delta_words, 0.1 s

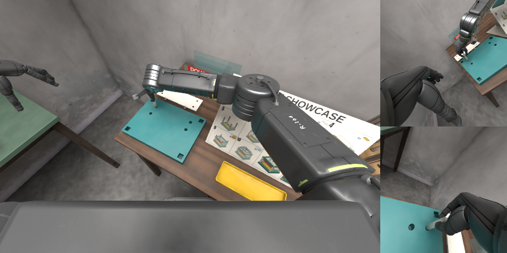R -170 474 442, 0 100 4, -53 -3 85, 3, tips 13 27 105, 14 47 106, 5 37 56, -9 35 50, -18 34 46. L -408 278 271, 0 100 0, -43 0 -91, 81, tips 13 10 103, 18 -89 104, 3 -90 105, -11 -90 102, -24 -88 86. Base. Head 0 58. Camera 575, 0 85 52, 100 0 0

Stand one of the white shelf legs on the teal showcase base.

R down 6 close 3t501506499i501494498m500500499r500500500l500500500 L right 0 B500500500
